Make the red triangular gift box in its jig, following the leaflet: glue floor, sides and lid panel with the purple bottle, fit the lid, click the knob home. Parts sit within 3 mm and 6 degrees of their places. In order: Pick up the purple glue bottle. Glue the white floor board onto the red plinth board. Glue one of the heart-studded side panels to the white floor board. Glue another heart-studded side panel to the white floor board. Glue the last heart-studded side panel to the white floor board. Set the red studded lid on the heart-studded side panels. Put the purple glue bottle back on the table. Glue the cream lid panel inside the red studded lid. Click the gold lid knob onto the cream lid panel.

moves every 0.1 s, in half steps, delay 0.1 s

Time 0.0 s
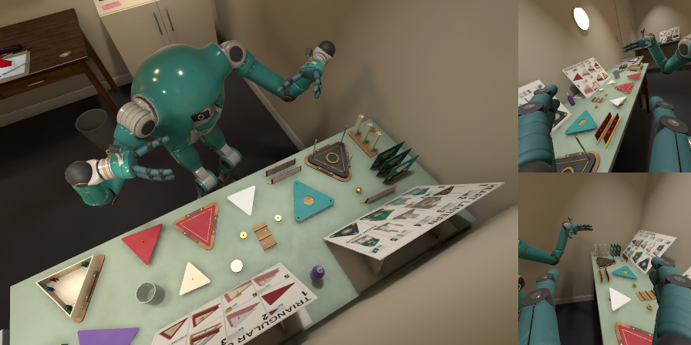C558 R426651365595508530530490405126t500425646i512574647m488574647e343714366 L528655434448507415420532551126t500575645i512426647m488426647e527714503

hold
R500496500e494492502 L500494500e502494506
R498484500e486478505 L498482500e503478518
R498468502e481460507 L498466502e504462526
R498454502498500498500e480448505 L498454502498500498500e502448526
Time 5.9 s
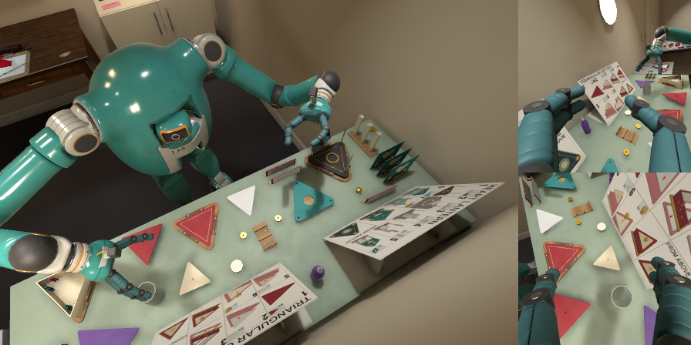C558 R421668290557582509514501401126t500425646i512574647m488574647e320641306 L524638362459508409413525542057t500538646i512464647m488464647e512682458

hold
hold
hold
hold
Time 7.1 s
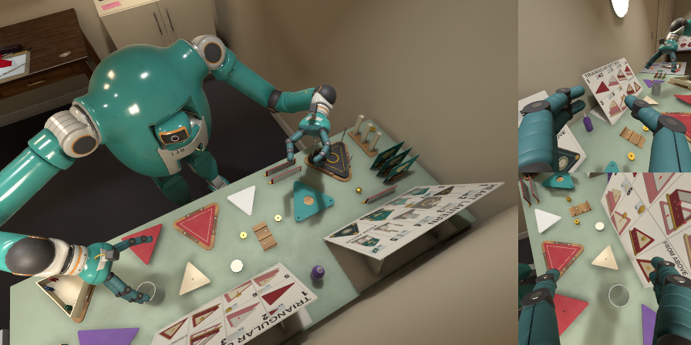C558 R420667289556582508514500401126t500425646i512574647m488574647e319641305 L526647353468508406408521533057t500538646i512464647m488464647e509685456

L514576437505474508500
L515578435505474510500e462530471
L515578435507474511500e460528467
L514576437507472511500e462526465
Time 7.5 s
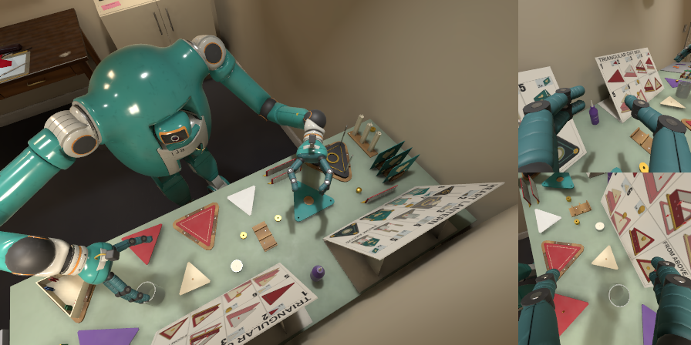C558 R420667289556582508514500401126t500425646i512574647m488574647e319641305 L529663339485511402402513516057t500538646i512464647m488464647e502692451

L514576437505472508500e460524463
L513578435505472508500e459520457
L513574435507472509500e457514451
L512574437507472509500e456512447
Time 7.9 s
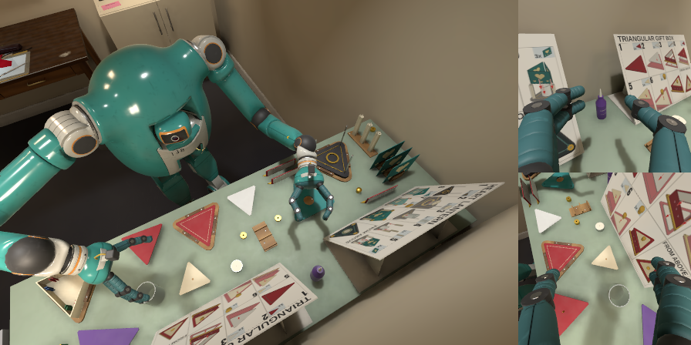C558 R420667289556582508514500401126t500425646i512574647m488574647e319641305 L532680325504515401400506497057t500538646i512464647m488464647e494696443

L512570441505474508500e456508445
L512560449505478508500e462504447
L509546459504484506500e469500456
L504528478502490504500e482500475
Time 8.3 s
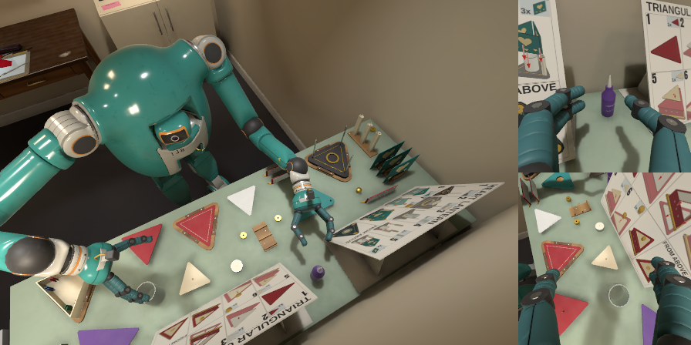C558 R420667289556582508514500401126t500425646i512574647m488574647e319641305 L535694313519520404402501480057t500538646i512464647m488464647e485698432

hold
L500500500
hold
L500502498
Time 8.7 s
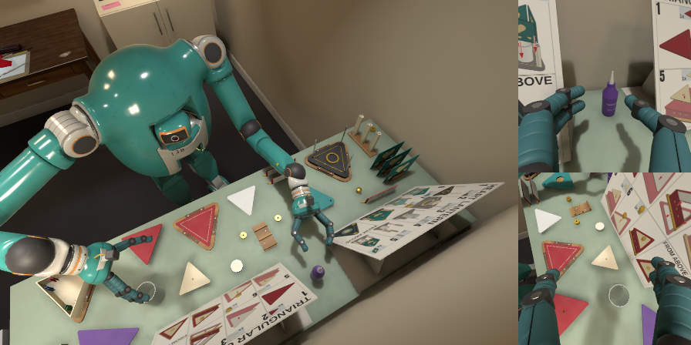C558 R420667289556582508514500401126t500425646i512574647m488574647e319641305 L535697312522520405403500477057t500538646i512464647m488464647e483698429

L495514492
L487530481
L488544473
L494548468
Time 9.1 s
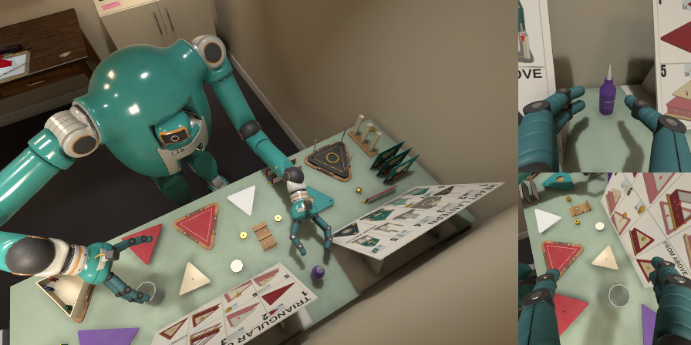C558 R420667289556582508514500401126t500425646i512574647m488574647e319641305 L534701309522520405403500477057t500538646i512464647m488464647e482698428

L500542466
L506532466
L508522469
L508514470
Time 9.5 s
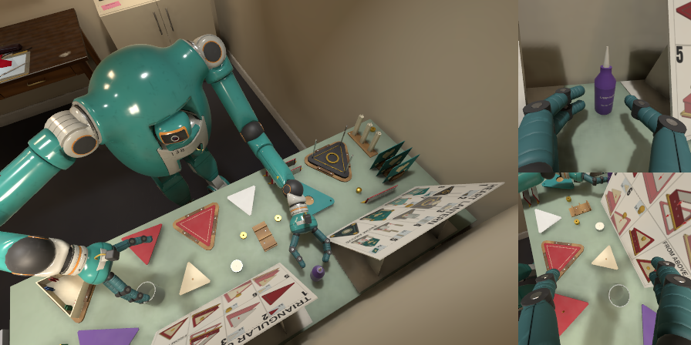C558 R420667289556582508514500401126t500425646i512574647m488574647e319641305 L534709302522520405403500477057t500538646i512464647m488464647e485694423

L506508472
L506506476
L505506482
L505504488
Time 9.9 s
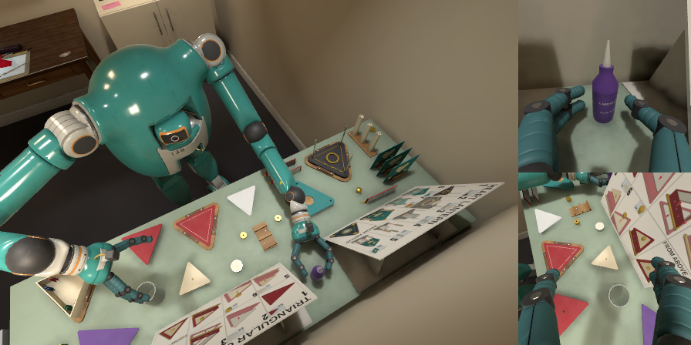C558 R420667289556582508514500401126t500425646i512574647m488574647e319641305 L535711296522520405403500477057t500538646i512464647m488464647e489689418

Le495496492
hold
hold
hold
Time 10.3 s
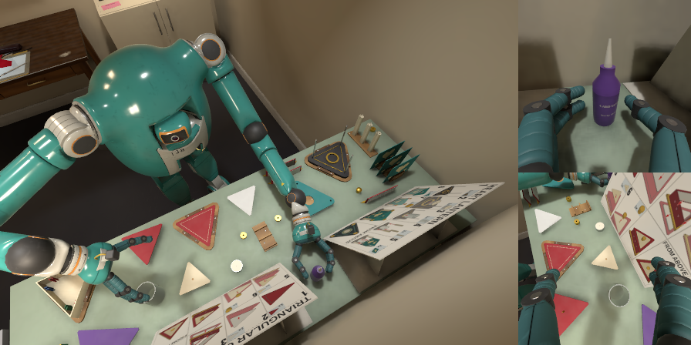C558 R420667289556582508514500401126t500425646i512574647m488574647e319641305 L536711295522520405403500477057t500538646i512464647m488464647e489688416

Lt500495500i500505500m500505500
hold
Lt500495500i500505500m500505500
Lt500494500i500505500m500505500
Lt500494500i500505500m500505500
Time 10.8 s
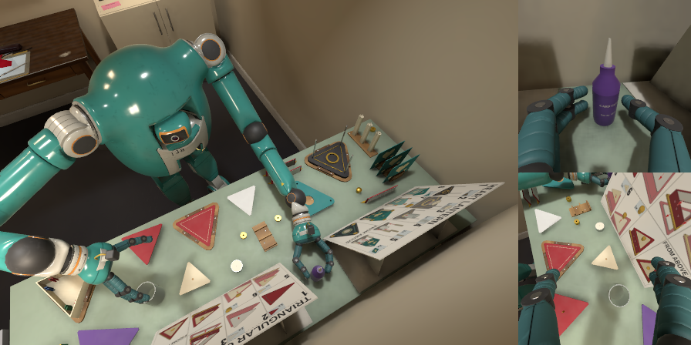C558 R420667289556582508514500401126t500425646i512574647m488574647e319641305 L536711295522520405403500477047t500533646i512469647m488469647e489688416

Lt500494500i500505500m500505500
Lt500494500i500505500m500505500
Lt500494500i500505500m500505500
Lt500494499i500505500m500505500
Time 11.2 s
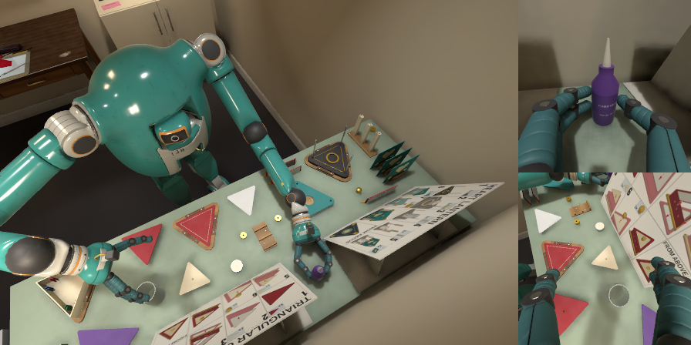C558 R420667289556582508514500401126t500425646i512574647m488574647e319641305 L536711295522520405403500477034t500525646i512474647m488474647e489688416

Lt500497499i500501500m500502500
Lt500493498i500504499m500504499
Lt500489496i500508497m500508497
Lt500488496i500509497m500509497
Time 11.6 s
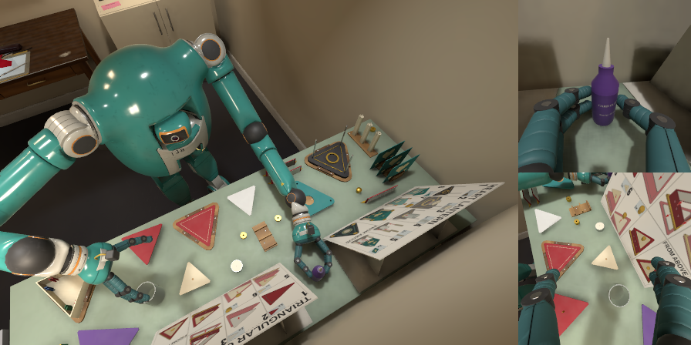C558 R420667289556582508514500401126t500425646i512574647m488574647e319641305 L536711295522520405403500477032t500524646i512475647m488475647e489688416

Lt500488496i500509497m500509497
Li500509498
Lm500509498
hold
L498494502
L498482504
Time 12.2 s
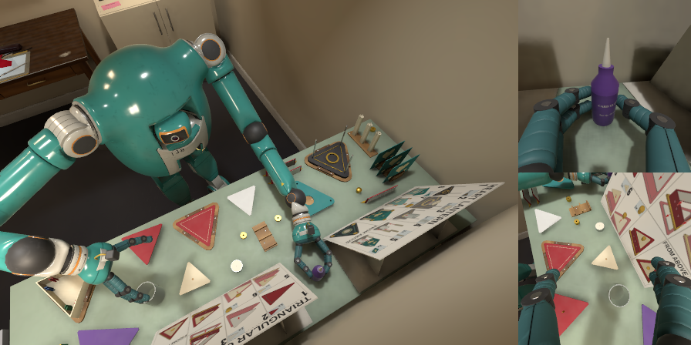C558 R420667289556582508514500401126t500425646i512574647m488574647e319641305 L536711295522521405403500477031t500523646i512476647m488476646e489688416

L497464508
L495446514
L490434521502500502500
L486422527504498506500
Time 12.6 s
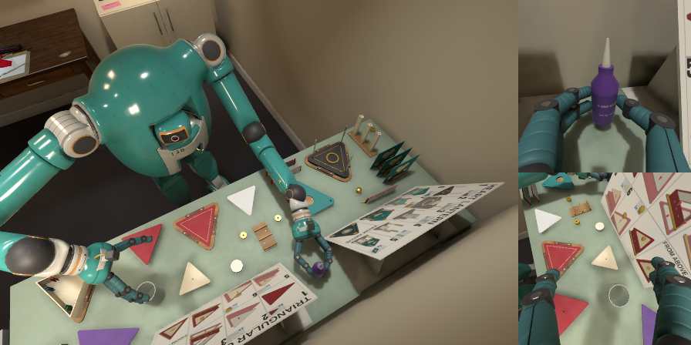C558 R421667289557582508514500401126t500425646i512574647m488574647e319641305 L535704297522521405403500477031t500523646i512476647m488476647e487690418

L478412531507494517500
L468408530510492525500
L458406529516490533500e461492461
L452404527519488541500e477478452
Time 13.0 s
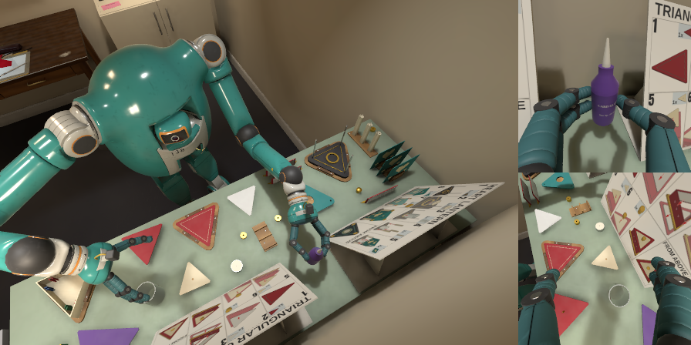C558 R420667289557582508514500401126t500425646i512574647m488574647e319641305 L530686303523528407404490474031t500523646i512476647m488476647e480693417

L448410526519486545500e511468459
L446420526521486546500e534460468
L444438526523486548500e542456473
L440454526523486550500e546456477
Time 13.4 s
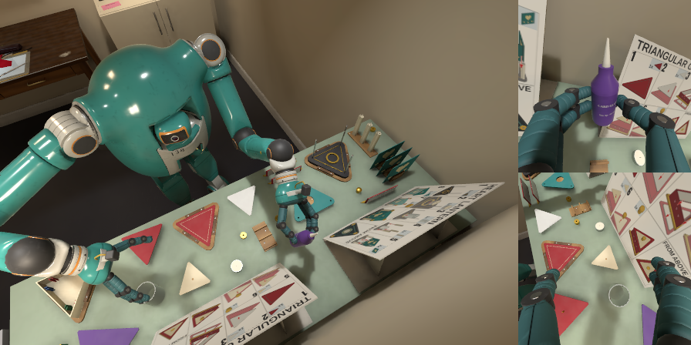C558 R420668289556582508514500401126t500425646i512574647m488574647e319641305 L520668310520547414414466461031t500523645i512476647m488476647e480688409

L440474528523486550500e547460485
L440484528523488550500e545462489
L440488528524488552500e541460491
L440492530524486554500e537462493
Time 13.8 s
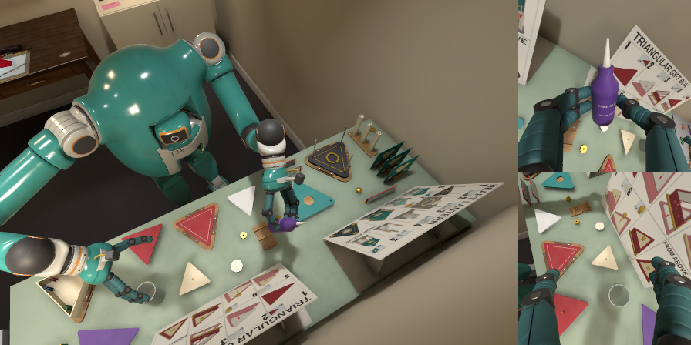C558 R420667289557582508514500401126t500425646i512574647m488574647e319641305 L507661316509566425436446445031t500523645i512476647m488476647e489680406

L442494530524486552500e532466496
L442498530524488552500e530474500
L442500528522488552500e528478504
L442504528524486554500e523486510
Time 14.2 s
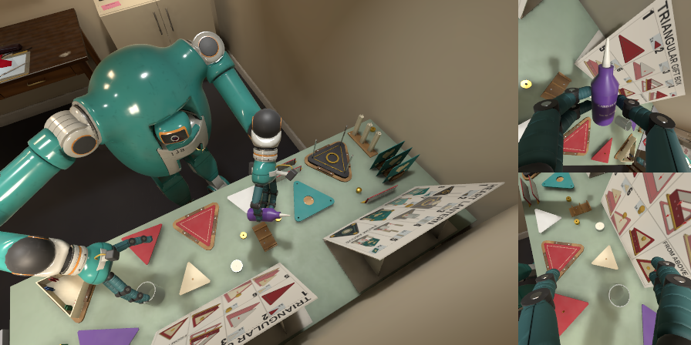C558 R420667289557582508514500401126t500425646i512574647m488574647e319641305 L495660323490577437466438429031t500523645i512476647m488476647e496673405

L442504530524486554500e521490514
L442508530524486552500e523498520
L442512530522488552500e522506526
L444514530522488554500e522510534
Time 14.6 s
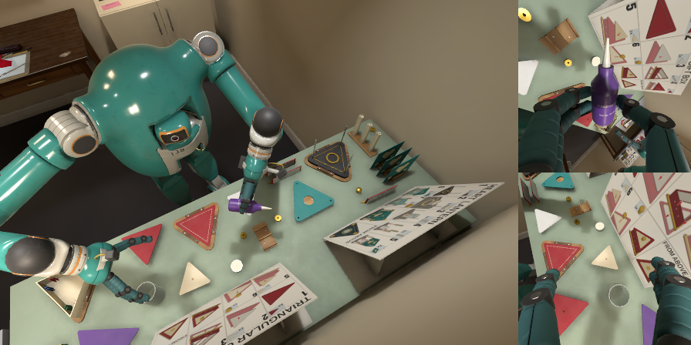C558 R420667289556582508514500401126t500425646i512574647m488574647e319641305 L482661330467579448498445417031t500523645i512476647m488476647e500671408

L444524530522486552500e517520541
L446542530523486550500e508534551
L450564529521488548500e490554555
L454580527519488545500
